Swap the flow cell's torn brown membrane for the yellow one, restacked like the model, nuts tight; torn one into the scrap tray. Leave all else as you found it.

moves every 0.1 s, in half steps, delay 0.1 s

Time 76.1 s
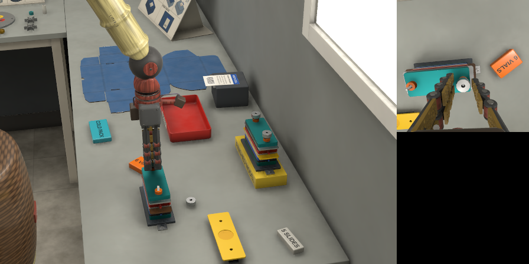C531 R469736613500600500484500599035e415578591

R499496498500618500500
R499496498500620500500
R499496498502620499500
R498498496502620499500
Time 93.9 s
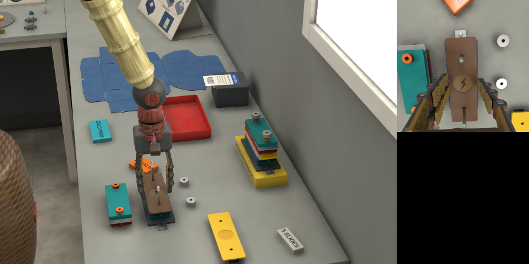C531 R472749599500600500598500521055e424587586

hold
R498488496
R496474497
R499452498
R497436499
R499428498
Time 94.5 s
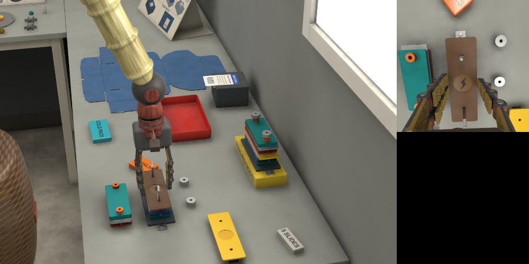C531 R472745599500600500598499521055e421584585

R497426499
R499428503
R501432511
R503442530
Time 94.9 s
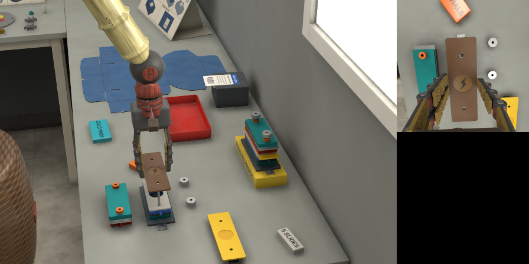C531 R471731600501600500598499521055e413575583

R505454548
R507468567
R510476583
R511486599
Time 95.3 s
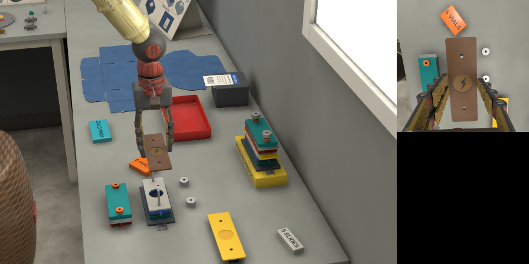C531 R473722609500600500598500521055e409572586

R513490609
R513492613
R512494616
R512496616
